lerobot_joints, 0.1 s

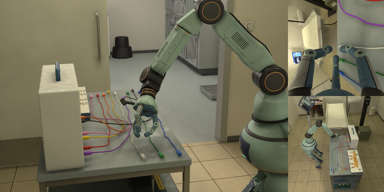R joints -2 29 109 76 53 58, 493 214 83, 15 78 -61, -37 -52 -77, 23, tips 0 -20 147, 17 10 146, -17 10 147. Torso joints 272. Base. Camera 446 1472 621, 3 -95 -30, -100 -2 -1
{"j1.pos": -2.1, "j2.pos": 29.4, "j3.pos": 108.8, "j4.pos": 76.3, "j5.pos": 52.6, "j6.pos": 58.1, "grip.pos": 16, "thumb_x.pos": 0.0, "thumb_y.pos": -19.6, "thumb_z.pos": 146.6, "index_x.pos": 16.9, "index_y.pos": 10.1, "index_z.pos": 146.5, "middle_x.pos": -17.0, "middle_y.pos": 9.8, "middle_z.pos": 146.7, "t1.pos": 272.3, "forward.pos": 0.0, "left.pos": 0.0, "turn_left.pos": 0.0}

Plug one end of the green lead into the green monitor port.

{"j1.pos": -1.6, "j2.pos": 28.1, "j3.pos": 109.7, "j4.pos": 69.8, "j5.pos": 54.1, "j6.pos": 54.0, "grip.pos": 16, "thumb_x.pos": 0.0, "thumb_y.pos": -18.9, "thumb_z.pos": 146.6, "index_x.pos": 16.5, "index_y.pos": 10.0, "index_z.pos": 146.4, "middle_x.pos": -16.8, "middle_y.pos": 9.7, "middle_z.pos": 146.7, "t1.pos": 272.3, "forward.pos": 0.0, "left.pos": 0.0, "turn_left.pos": 0.0}
